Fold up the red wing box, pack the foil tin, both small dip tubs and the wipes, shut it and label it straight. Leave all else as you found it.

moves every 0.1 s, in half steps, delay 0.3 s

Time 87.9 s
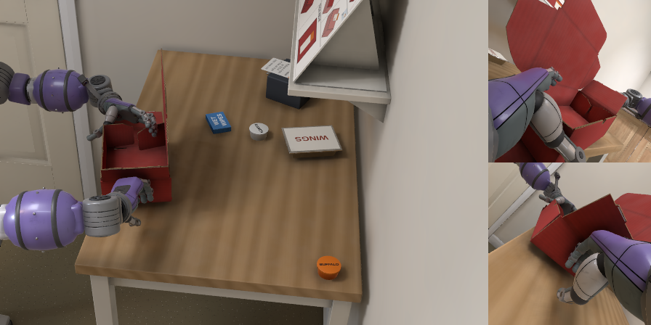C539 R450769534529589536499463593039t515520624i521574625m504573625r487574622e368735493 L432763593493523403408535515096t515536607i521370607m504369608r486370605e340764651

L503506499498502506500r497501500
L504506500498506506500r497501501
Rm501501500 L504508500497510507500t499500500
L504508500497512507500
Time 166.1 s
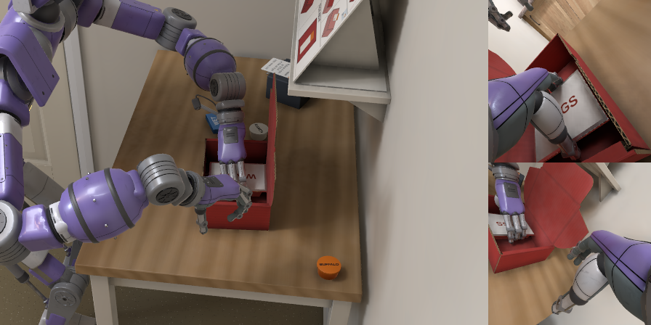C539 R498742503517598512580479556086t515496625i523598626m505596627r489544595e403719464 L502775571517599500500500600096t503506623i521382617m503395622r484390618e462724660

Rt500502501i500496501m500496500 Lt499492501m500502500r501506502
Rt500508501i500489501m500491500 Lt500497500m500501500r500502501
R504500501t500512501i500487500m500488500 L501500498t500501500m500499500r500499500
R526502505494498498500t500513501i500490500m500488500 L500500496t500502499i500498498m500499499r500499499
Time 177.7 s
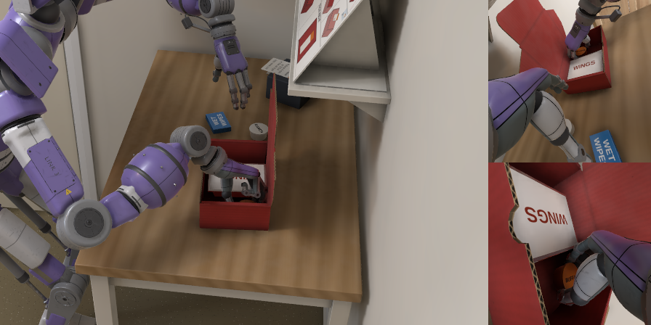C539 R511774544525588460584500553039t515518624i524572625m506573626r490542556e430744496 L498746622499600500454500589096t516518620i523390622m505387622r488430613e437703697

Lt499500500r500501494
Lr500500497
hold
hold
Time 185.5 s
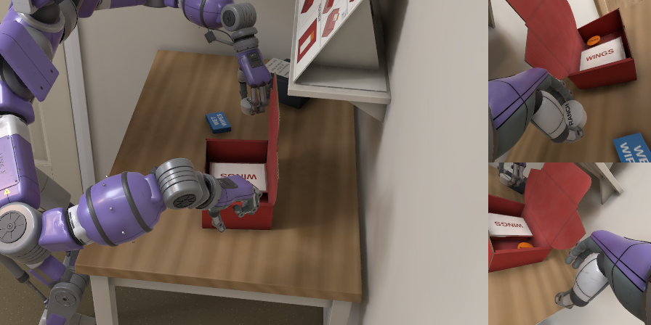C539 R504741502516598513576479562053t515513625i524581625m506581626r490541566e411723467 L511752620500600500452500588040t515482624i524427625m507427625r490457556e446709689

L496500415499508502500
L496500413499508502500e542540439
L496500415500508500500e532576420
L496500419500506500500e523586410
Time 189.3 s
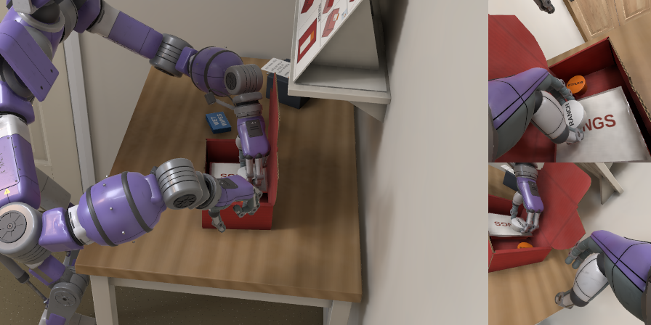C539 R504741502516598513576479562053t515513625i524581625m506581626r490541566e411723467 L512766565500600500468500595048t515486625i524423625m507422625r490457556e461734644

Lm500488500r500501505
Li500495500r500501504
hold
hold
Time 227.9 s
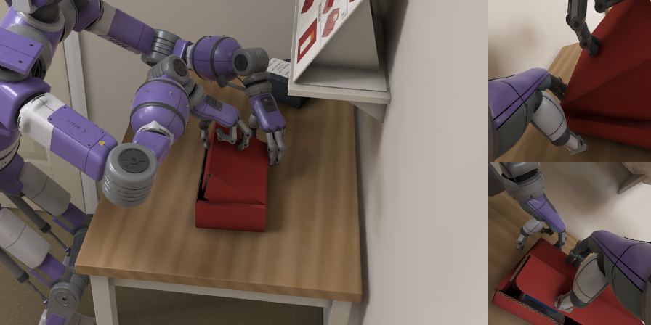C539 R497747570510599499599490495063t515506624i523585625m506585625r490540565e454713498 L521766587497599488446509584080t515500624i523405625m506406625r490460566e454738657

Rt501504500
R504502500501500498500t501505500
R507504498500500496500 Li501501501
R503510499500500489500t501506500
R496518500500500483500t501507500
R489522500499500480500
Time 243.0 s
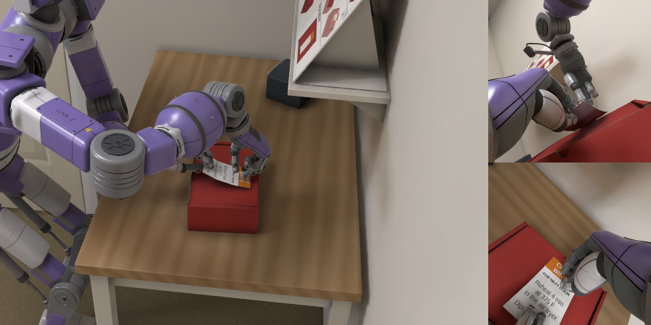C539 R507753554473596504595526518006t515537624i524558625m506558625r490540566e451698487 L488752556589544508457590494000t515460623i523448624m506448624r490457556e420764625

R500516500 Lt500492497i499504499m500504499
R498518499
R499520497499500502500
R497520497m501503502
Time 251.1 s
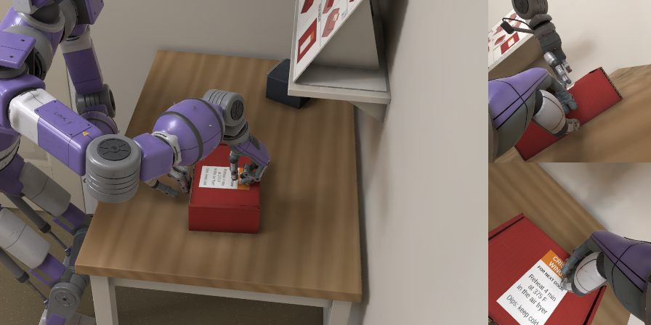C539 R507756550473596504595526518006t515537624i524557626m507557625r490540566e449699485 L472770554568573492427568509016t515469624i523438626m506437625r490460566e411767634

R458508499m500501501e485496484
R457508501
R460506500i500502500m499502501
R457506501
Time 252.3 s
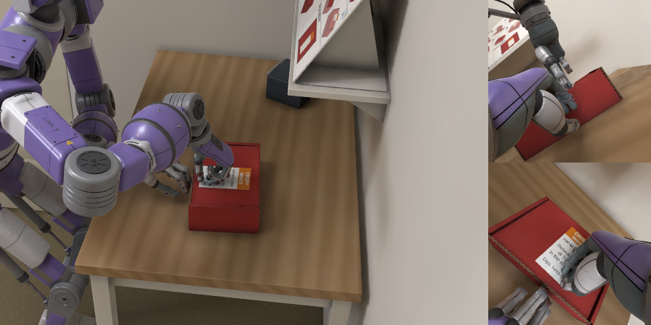C539 R487757551474596504595525518006t515537624i524558625m506557625r490540566e441700477 L472770554568573492427568509016t515469624i523438626m506437626r490460566e411766634

R500480500m500499499e504482501
R500488500m500498499
R500494500
hold
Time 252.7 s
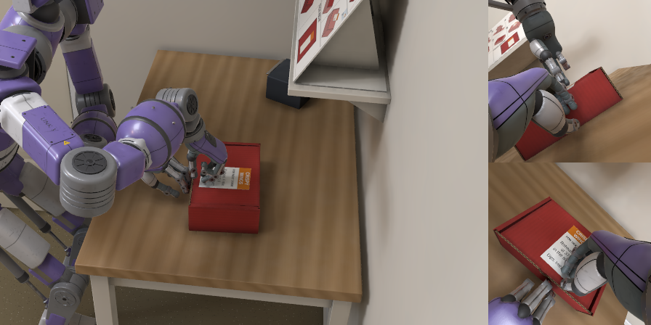C539 R484754550473596504595526518007t515537624i524559626m506559626r490540566e440699476 L472770554568573492427568509016t515469624i523438626m506438626r490460566e411766634

R500500500
hold
hold
L498500499
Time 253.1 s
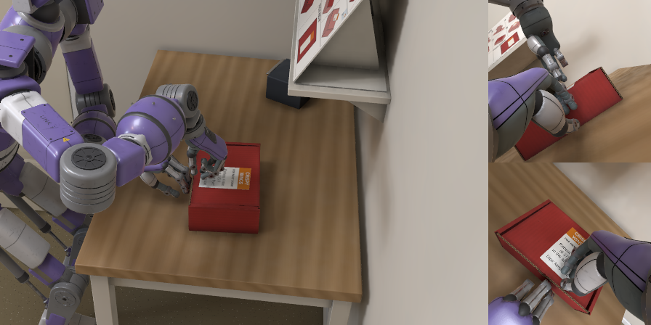C539 R484752550473596504595526518006t515537624i524558626m506557625r490540566e440697476 L472770554568573492427568509016t515469624i523438626m506438625r490460566e411767634

hold
L498498499
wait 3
R498480493501500498500t500494500i499506500m500506500 L478496507t500506500i500494500m500494500
R499462480500500496500t500488500i499511500m500511500 L461490517500502500500t500512500i500488500m500488500
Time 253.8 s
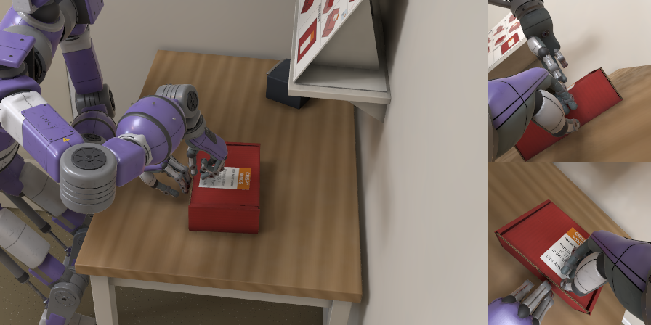C539 R484753550473596504595526518006t515537624i524558626m506557625r490540566e440697476 L472770554568573492427568509016t515469624i523438626m506437625r490460566e411767634

R500464455498498489500t500484500i500515500m500516500 L472488545500508500500t500516500i500484500m500484500e495494558
R500476432497498484500t500482500i500517500m500517500 L497488571501514498500t500514500i500487500m500487500e513484595
R503484420498498482500t500486500i500513500m500513500 L513486584499516497500i500492500e517474613
R501486419496496481500 L515486585498514499500e516462615
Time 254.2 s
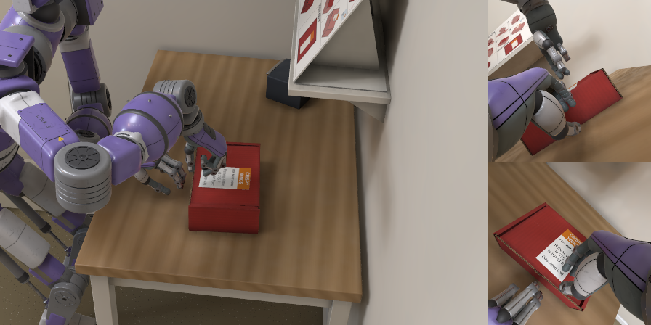C539 R484747547476597504595523518022t515528624i523566626m506566625r490540566e438695474 L467768556567573491427568510033t515477624i523429626m506429625r490460566e408767636

R498484420496496481500m500503500 L513486584501514498500e516450617
R499486425498498482500 L514488587501516498500e513436618
R500490438499498485500 L514488587499516497500e509424617
R502492456498498489500 L515488585499516497500e504412608
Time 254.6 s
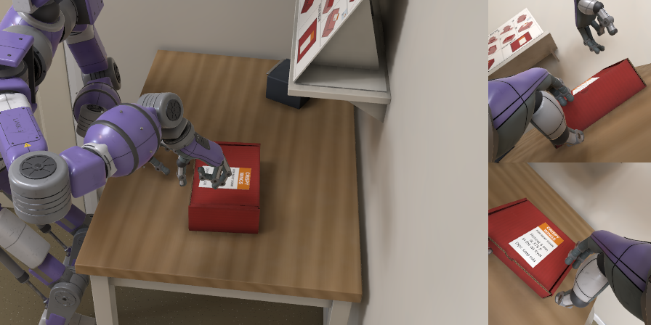C539 R485744530489599501597510520053t515513624i523581626m506581625r490540566e423693464 L469765574567572483430569518055t515488624i523418626m506418625r490460566e411761659

R501496475 L515488585500514500500e500398601
L514488587500514500500e497386593
L515488585501516498500
L515490580501516498500
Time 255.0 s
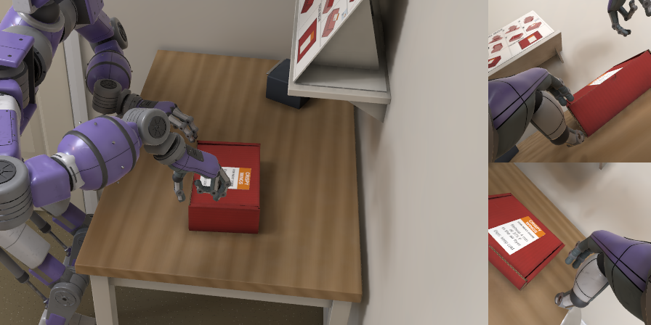C539 R485741518500600500598500522055t515512624i523581626m506582625r490540566e409692459 L472763593565571474433570526055t515488624i523418626m506418625r490460566e413745684

L511492568500512500500
L507494550500508500500
L506496528
hold
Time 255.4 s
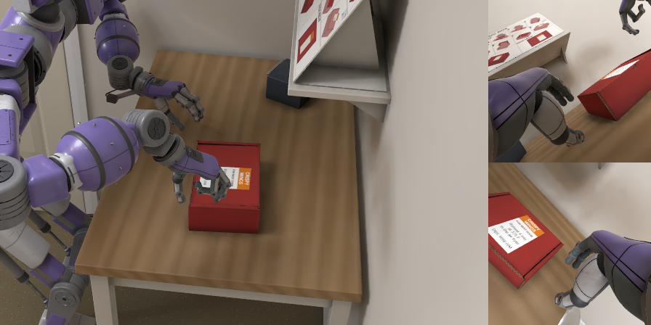C539 R485742517500600500598500522055t515512624i523581626m506582625r490540566e408692459 L474760611562571467437570534055t515488624i523418626m506418625r490460566e411719702

hold
hold
hold
hold
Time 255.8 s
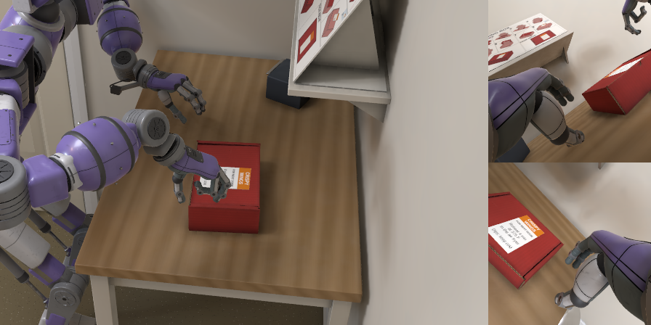C539 R485742517500600500598500522055t515512624i523581626m506582625r490540566e408692459 L475759615561571465438570535055t515488624i523418626m506418625r490460566e410709705

hold
hold
hold
hold
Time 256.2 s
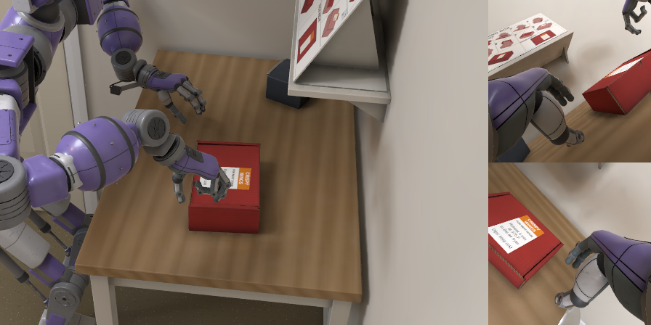C539 R485742517500600500598500522055t515512624i523581626m506582625r490540566e408692459 L475759615561571465438570535055t515488624i523418626m506418625r490460566e410709705

hold
hold
hold
hold
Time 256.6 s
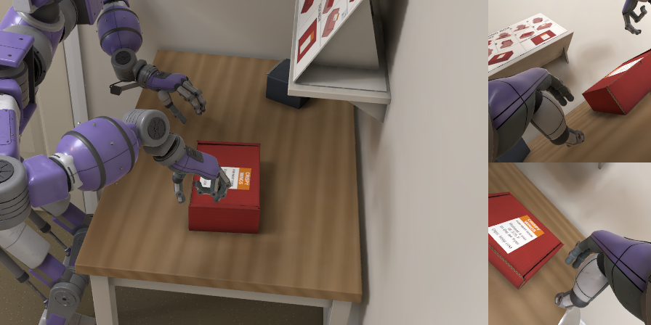C539 R485742517500600500598500522055t515512624i523581626m506582625r490540566e408692459 L475759615561571465438570535055t515488624i523418626m506418625r490460566e410709705

done
